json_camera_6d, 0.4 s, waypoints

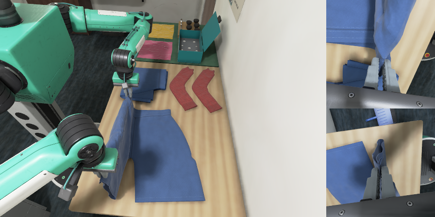R -176 189 522, -5 63 77, -100 -6 -1, 5. L -169 -70 880, -4 63 78, -100 -5 0, 8. Base. Camera 804, 3 -63 -77
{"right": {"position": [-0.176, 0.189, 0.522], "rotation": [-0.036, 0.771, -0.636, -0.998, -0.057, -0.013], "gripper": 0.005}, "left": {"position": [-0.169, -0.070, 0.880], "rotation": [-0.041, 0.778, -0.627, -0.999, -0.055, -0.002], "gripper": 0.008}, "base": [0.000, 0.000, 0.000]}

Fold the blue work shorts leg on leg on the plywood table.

{"right": {"position": [-0.128, 0.197, 0.532], "rotation": [-0.005, 0.775, -0.633, -0.997, -0.051, -0.055], "gripper": 0.000}, "left": {"position": [-0.140, -0.062, 0.891], "rotation": [-0.038, 0.778, -0.627, -0.999, -0.054, -0.006], "gripper": 0.004}, "base": [0.000, 0.000, 0.000]}
